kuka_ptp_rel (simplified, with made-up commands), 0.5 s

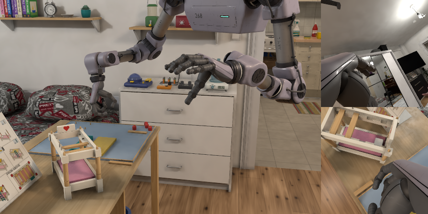R joints -18 42 115 52 -86 51, 299 -361 235, -47 52 -71, 68 -30 -67, 15, tips 15 25 108, 23 67 110, 5 43 74, -11 40 66, -27 38 59. L joints -17 7 136 23 -26 -4, 476 232 478, 80 -27 -54, -57 -1 -82, 96, tips 15 12 123, 26 -105 124, 5 -106 125, -16 -106 122, -40 -102 103. Torso joints 659. Base. Camera 1105 856 679, -64 -71 -28, -74 67 0

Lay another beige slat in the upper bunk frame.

R: PTP_REL {A1 -11.15, A2 10.39, A3 2.91, A4 4.12, A5 6.85, A6 22.81}
R: GRIP(15.5)
L: PTP_REL {A1 0.00, A2 -0.10, A3 0.01, A4 0.06, A5 -0.04, A6 -0.12}
